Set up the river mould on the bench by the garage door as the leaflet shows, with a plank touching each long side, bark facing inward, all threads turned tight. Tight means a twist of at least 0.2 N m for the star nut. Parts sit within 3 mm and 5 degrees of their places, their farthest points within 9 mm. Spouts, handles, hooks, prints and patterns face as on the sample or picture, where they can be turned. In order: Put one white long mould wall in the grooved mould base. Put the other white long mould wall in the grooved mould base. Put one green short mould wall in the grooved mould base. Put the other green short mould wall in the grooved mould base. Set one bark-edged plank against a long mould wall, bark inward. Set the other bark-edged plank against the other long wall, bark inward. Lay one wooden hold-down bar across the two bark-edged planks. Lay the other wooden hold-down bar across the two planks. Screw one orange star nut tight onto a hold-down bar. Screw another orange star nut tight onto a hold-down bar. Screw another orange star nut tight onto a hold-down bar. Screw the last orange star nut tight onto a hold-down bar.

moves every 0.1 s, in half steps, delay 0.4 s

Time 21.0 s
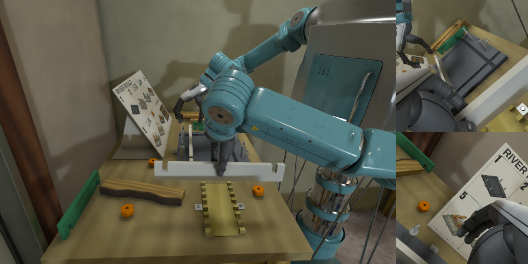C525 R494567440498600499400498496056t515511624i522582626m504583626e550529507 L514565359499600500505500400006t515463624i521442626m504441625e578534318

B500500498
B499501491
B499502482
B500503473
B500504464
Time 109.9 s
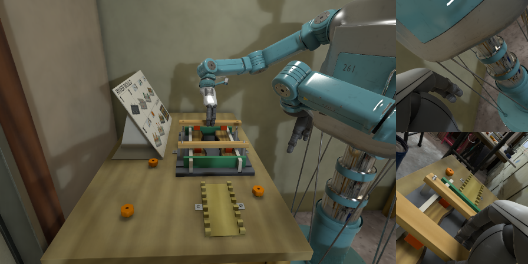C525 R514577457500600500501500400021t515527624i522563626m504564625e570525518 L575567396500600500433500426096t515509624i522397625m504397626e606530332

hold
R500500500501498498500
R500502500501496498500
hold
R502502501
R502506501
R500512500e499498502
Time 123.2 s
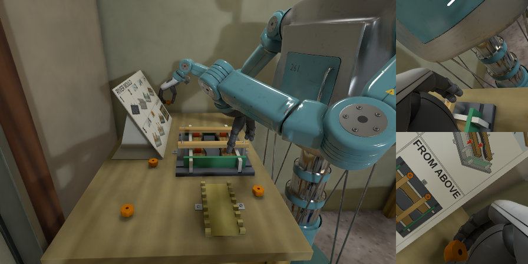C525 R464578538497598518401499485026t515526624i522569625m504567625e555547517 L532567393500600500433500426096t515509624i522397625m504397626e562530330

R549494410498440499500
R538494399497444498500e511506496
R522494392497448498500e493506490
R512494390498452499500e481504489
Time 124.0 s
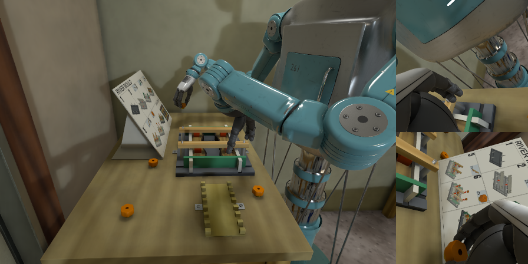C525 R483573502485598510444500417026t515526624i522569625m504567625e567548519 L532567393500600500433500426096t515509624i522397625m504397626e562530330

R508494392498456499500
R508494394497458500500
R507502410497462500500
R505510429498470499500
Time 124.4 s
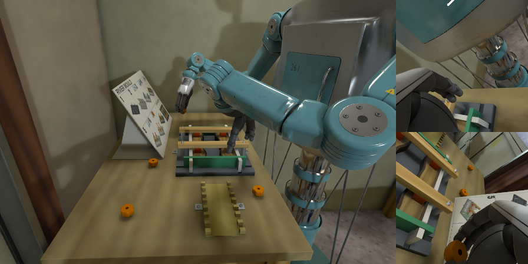C525 R484572479483599504475500403026t515526624i522569625m504567625e559549516 L532567393500600500433500426096t515509624i522397625m504397626e562530330

R504518458498482499500
R503522480500492500500
R502516494
hold
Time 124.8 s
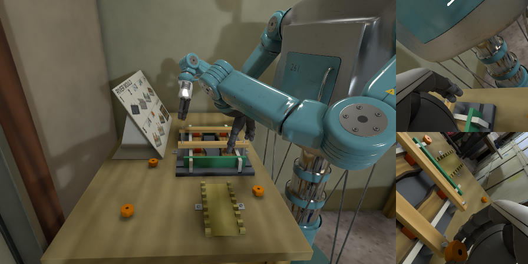C525 R486572459483599499502500400026t515526624i522569625m504567625e550549510 L532567393500600500433500426096t515509624i522397625m504397626e562530330

R500502500
hold
hold
R499500502t502516496m500495498
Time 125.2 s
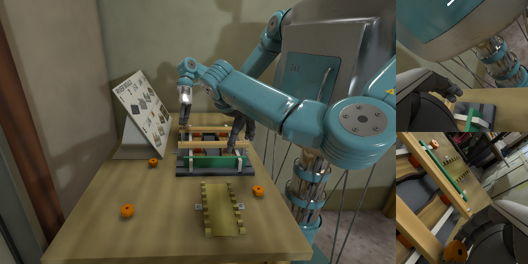C525 R486575456483599499505500400026t515526624i522569625m504567625e550549508 L532567393500600500433500426096t515509624i522397625m504397626e562530330

hold
R499504502
R500508500e505506494
R500510500
R500508500500506500500
R501506498500530500500
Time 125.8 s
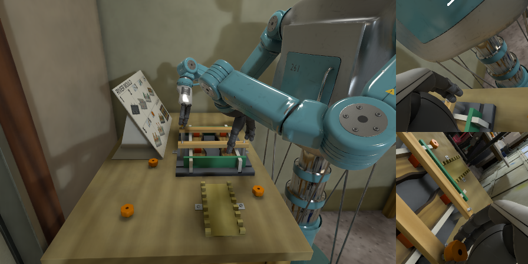C525 R486575457483599499505500400026t515526624i522568625m504567625e550550508 L532567393500600500433500426096t515509624i522397625m504397626e562530330

R500502497499558502500
R500500497499574502500e553530475
R500500497500576500500
R500500497500576500500
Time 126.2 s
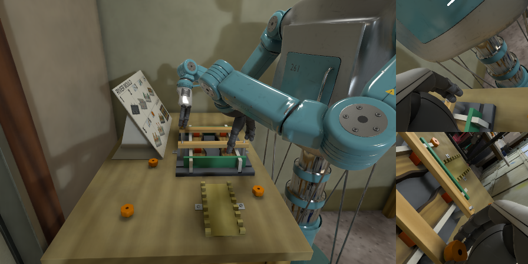C525 R486577457483599499501500400026t516526624i522569625m504567625e553551507 L532567393500600500433500426096t515509624i522397625m504397626e562530330

R498500496500572500500e540526445
R498500499500546500500
R498500499502518501500
hold
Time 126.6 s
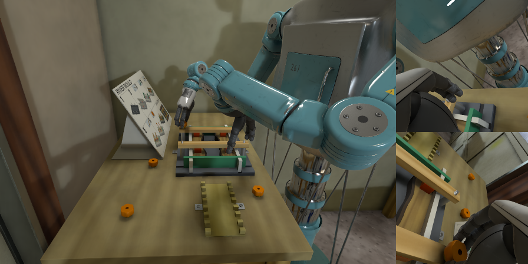C525 R486577456485599508452499413026t516526624i522568625m504567625e563557501 L532567393500600500433500426096t515509624i522397625m504397626e562530330

R500500500
hold
R498500499500512500500
R498500499500534500500
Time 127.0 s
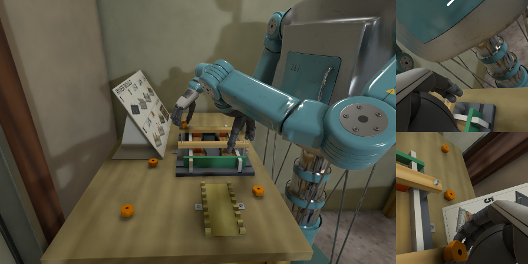C525 R486577456487599512429499429026t515526624i522568625m504567625e566559495 L532567393500600500433500426096t515509624i522397625m504397626e562530330

R498502499500550500500e510508473
R498502499500558500500e505506476
R498502499500558500500e497504480
R498502499500558500500e489500484
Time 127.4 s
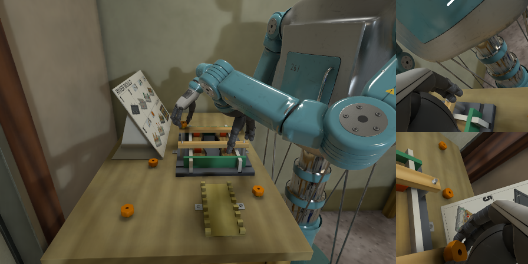C525 R486577456489599513422499437026t516526624i522568625m504567625e568560492 L532567394500600500433500426096t515509624i522397625m504397626e562530330

R498502499500544500500e486498492
R497500500500522500500
R500500500500506500500
hold
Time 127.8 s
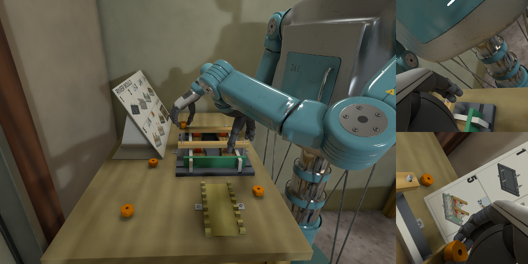C525 R486578456495599516403499474026t515526624i522568625m504567625e567561488 L532567393500600500433500426096t515509624i522397625m504397626e562530330

R500502500
Rt502512497i499492498m500496498
R499500502t501504499i500497499m500499499
R499498502498500499500t500499500i500501500m500501500
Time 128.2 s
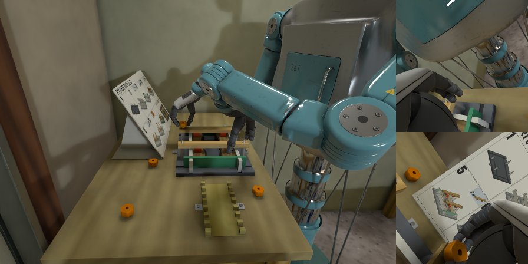C525 R486578456496599517401499484026t515526624i522568625m504567625e566561488 L532567393500600500433500426096t515509624i522397625m504397626e562530330

R498500503494500498500t500499500i500501500m500501500
R498502503487500498500t500499500i500502500m500502500
R495502504478500496500t500498500i500503500m500503500
R490502500475498497500t500494500i500506500m500506500
R483502480482486497500t500491500i500507501m500508501
R475502459494472498500t500492500
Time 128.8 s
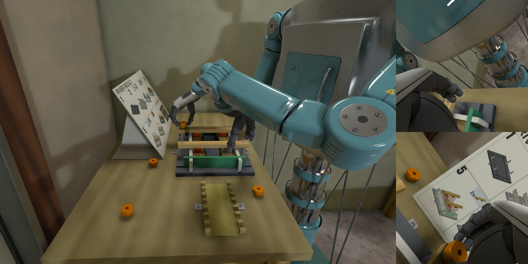C525 R486578456497599514401500484030t515524625i522570625m504568624e567561488 L532567393500600500433500426096t515509624i522397625m504397626e562530330

R468502456500464500500i500502500
R461502471500464500500t501501499
R462502494499464502500t500505499
R467500515499464502500t497506499
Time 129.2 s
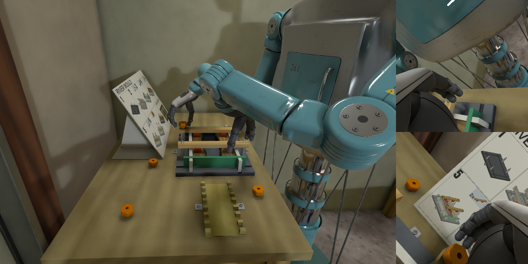C525 R483578454500600500403500477046t514514625i522576626m504575625e564560489 L532567394500600500433500426096t515509624i522397625m504397626e562530330

R481500533502462501500t493505500
R498502543502462501500t490500500
R522506541500462500500t489494501
R544506528498462499500t494490501
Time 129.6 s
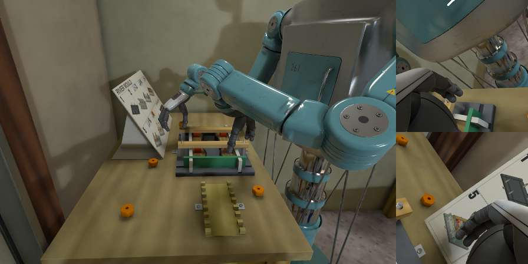C525 R476578448500600499412500453048t522514624i522577625m504577625e555557492 L532567393500600500433500426096t515509624i522397625m504397626e562530330

R552502504500462500500t498490501
R549502484500464500500t501492501
R539502467500464500500t504495501
R525502456500464500500t505498501
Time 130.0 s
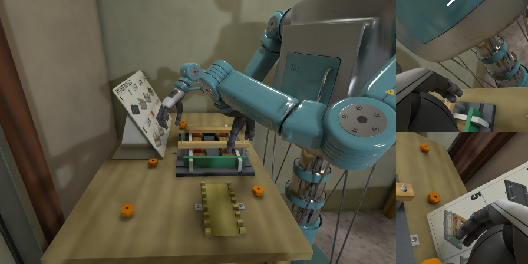C525 R477578455499600500427499431041t511521623i522577625m504577625e555554502 L532567394500600500433500426096t515509624i522397625m504397626e562530330

R503500455500464500500t506502500
R485500459500464500500t505506500
R471502476500464500500t502509500
R461502496500464500500t497509500
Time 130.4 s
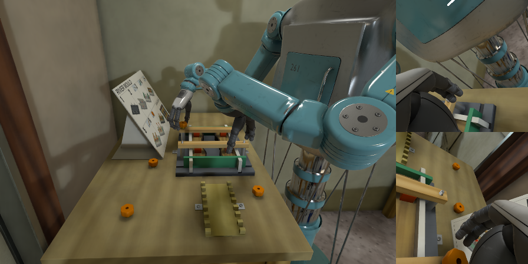C525 R486578451499600500448499415053t510509624i522577625m504577625e555553505 L532567394500600500433500426096t515509624i522397625m504397626e562530330

R463500520500464500500t493508500
R474502538500462500500t490501500
R499504549500462500500t491493500
R517504547500466500500t495489501
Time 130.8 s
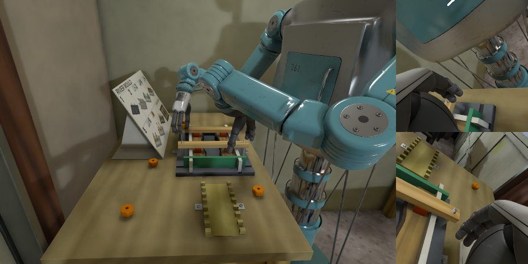C525 R484578444500600500472500404048t524514625i522577625m504577625e545550502 L532567393500600500433500426096t515509624i522397625m504397626e562530330

R517502530500478500500t499488501
R509500512t503491501
Rt504494500
R499500502t504499500
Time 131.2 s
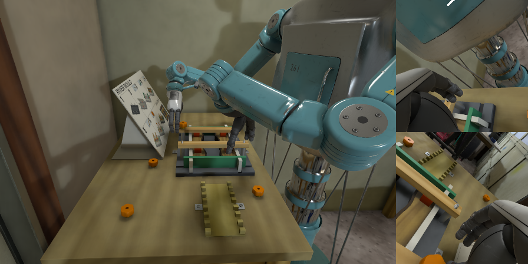C525 R481578450500600499498499400038t511524623i522577625m504577625e540545505 L532567393500600500433500426096t515509624i522397625m504397626e562530330

Rt503502500
Rt502503500
R504500501
R522502504t501503500
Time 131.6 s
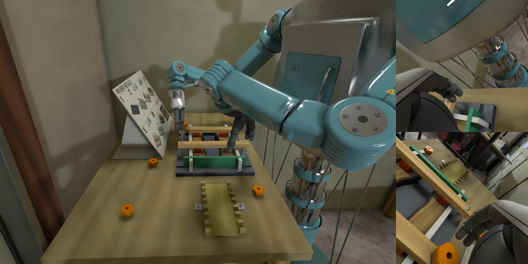C525 R483578453500600499505499400049t513513624i522577625m504577625e540545506 L532567393500600500433500426096t515509624i522397625m504397626e562530330

R539502504t502503500e532514514
R544502488
R538502469t504504500
R531500468t503505500
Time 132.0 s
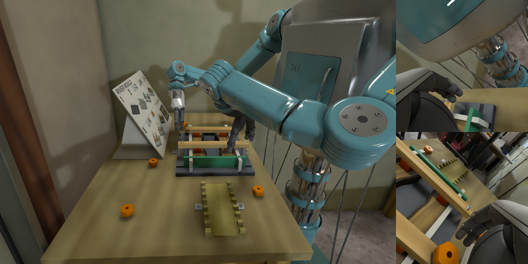C525 R483578453500600499505499400048t513514624i522577625m504577625e542545507 L532567393500600500433500426096t515509624i522397625m504397626e562530330

R522500484
R507500518t499501500
R489500544t499502500i499497500m500497500
R465502544t498504500i499495500m500495500
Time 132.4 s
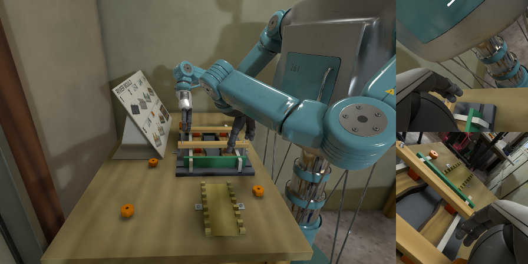C525 R492579450500600500505500400047t516515624i522577625m504577625e547548508 L532567393500600500433500426096t515509624i522397625m504397626e562530330

R451500526m500495500
R463500510t499504500i500495500m500495500
Rt500504500i500495500m500495500
R497500500t500504500i500495500m500495500
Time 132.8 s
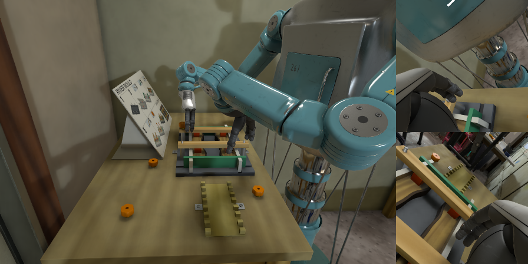C525 R492579454500600499505499400042t516518624i521576625m504576625e547547511 L532567393500600500433500426096t515509624i522397625m504397626e562530330

Rt500504500i501500500m500495500
Rt500504500m500499500
R500500500t501514496i500490497m500495498
Rt503528490i499480494m500491496
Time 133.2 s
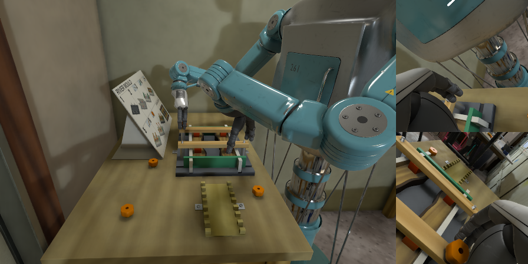C525 R486579457500600499505499400031t515523624i521570625m504569625e543545509 L532567393500600500433500426096t515509624i522397625m504397626e562530330

Rt503528490m500490496
Rt503528490i499480494m501489496
R500500500500524500500t503528490
R501500498500566500500t503529489i498479493e555526503
R501502498500598500500t503530488
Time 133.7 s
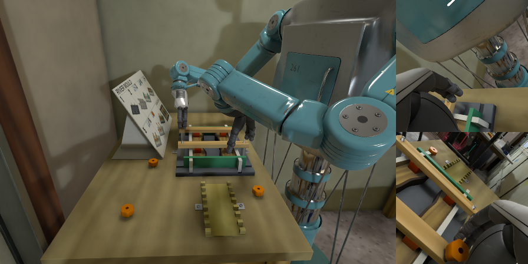C525 R486579457500600500505500400026t515527624i522568625m503567625e544545509 L532567393500600500433500426096t515509624i522397625m504397626e562530330

R501502498500610500500t503533487i498478493m500489496e583546479
R498504499500612500500t504536484i499476491m500487495
R498504499500612500500t505538483i499475491m501486495e568546431
R497504500502612501500i498475490
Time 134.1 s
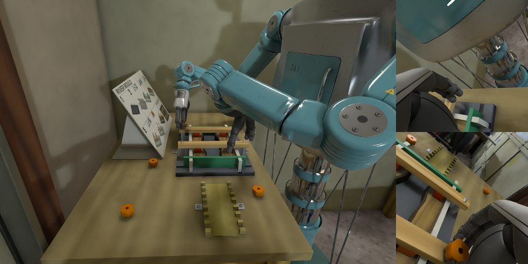C525 R486579457500600500465500406025t515527624i521567625m504567625e553550510 L532567393500600500433500426096t515509624i522397625m504397626e562530330

R497504500500612500500e533530415
R497504500501612498500e504516438
R499504502501612498500e474504458
R499502502503588500500e463496475
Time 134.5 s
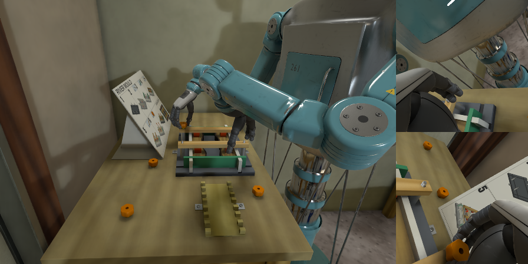C525 R486579456499600500408499460025t515527624i522567625m504566625e567559497 L532567393500600500433500426096t515509624i522397625m504397626e562530330

R499502502502546501500
hold
hold
hold
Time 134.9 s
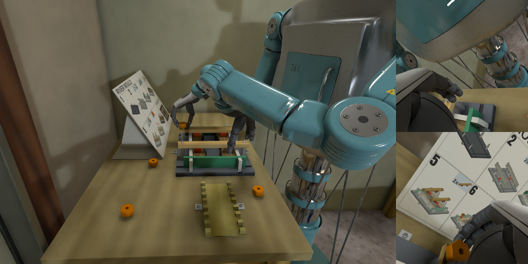C525 R486579456499600500406500533025t514527624i521567625m504567625e564561487 L532567393500600500433500426096t515509624i522397625m504397626e562530330

R498504503501546498500e472496477
R498504503501592498500
R498502503501614498500
R498502503501608498500e478484362
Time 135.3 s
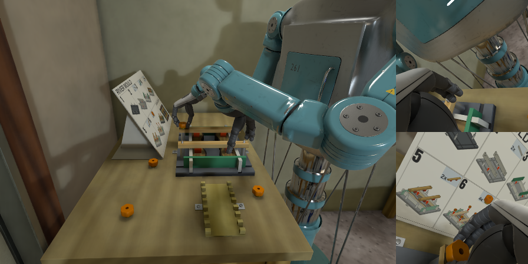C525 R486579456499600500408499539025t514527624i521567625m504567625e563561486 L532567393500600500433500426096t515509624i522397625m504397626e562530330

R500502503501570498500t509539482i499477491
Re501492456
Rt515539483m500486494
hold
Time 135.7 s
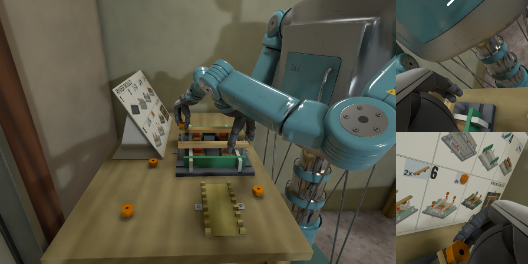C525 R485579456499600500456500590024t509526624i521565625m504566625e557559466 L532567393500600500433500426096t515509624i522397625m504397626e562530330

hold
R505496504t508521494i499489497m500493498
R505494504t499500500i500499500m501500500
R503494502t499499500i500501500m500501500
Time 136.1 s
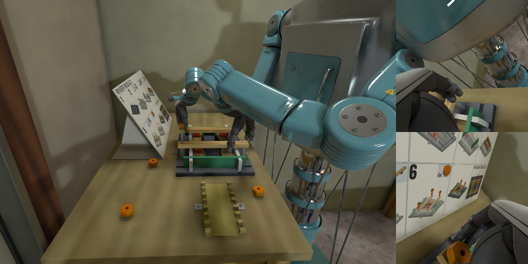C525 R485579456499600500466500594024t508526623i521565625m504567625e556558460 L532567393500600500433500426096t515509624i522397625m504397626e562530330

R503494502501494498500t500499500i499501500m500502500
R503496502501456498500t500499500i499502500m500502500e512512548
R502498501500414500500t500499500i499502500m500503500
R502498501500392500500t503492500i500509500m500508500e534518612
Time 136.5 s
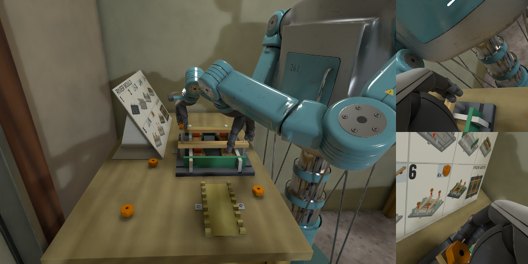C525 R485579456500600500466500594028t507524624i522566625m505568626e556558460 L532567393500600500433500426096t515509624i522397625m504397626e562530330

R501500498500394500500t507502500i500498500m499496500e518504630
R501502498500430500500t507502500
R501504498498470499500t504502500i500495500m500494500
Ri500495500m500494499
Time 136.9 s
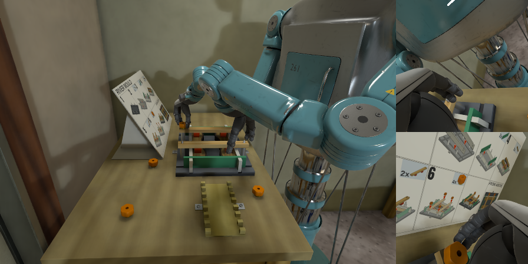C525 R485578457499600501426499567035t508521624i521570625m505572626e561561474 L532567394500600500433500426096t515509624i522397625m504397626e562530330

Ri500501500m500494500
R501502498i500501500
Rt501508499i500494499m500498499
Rt503524494i499484495m501494496
